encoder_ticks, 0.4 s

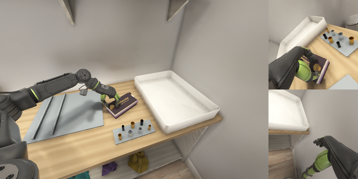R joints 90 82 -61 133 -99 87 -130, 379 -303 242, 0 0 -100, 100 0 0, 96, tips 15 -12 123, 21 106 124, 4 106 125, -13 107 122, -28 104 102. L joints 66 73 -69 93 114 -60 -49, 468 333 84, 0 -8 -100, -51 86 -7, 38, tips 15 -20 124, 24 -73 126, 7 -73 125, -10 -40 66, -22 -39 59. Torso joints 342. Base. Camera 101 34 544, 73 31 -61, 39 -92 0
3068,2981,1353,3566,918,3042,573,96,15,-12,123,21,106,124,4,106,125,-13,107,122,-28,104,102,2797,2881,1268,3103,3348,1361,1490,38,15,-20,124,24,-73,126,7,-73,125,-10,-40,66,-22,-39,59,342,0,0,2048

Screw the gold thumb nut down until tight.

3068,2980,1353,3566,918,3042,573,96,15,-12,123,21,106,124,4,106,125,-13,107,122,-28,104,102,2880,2886,1266,3109,3356,1294,1536,39,15,-20,124,24,-74,126,7,-74,125,-10,-40,66,-21,-39,59,342,0,0,2048
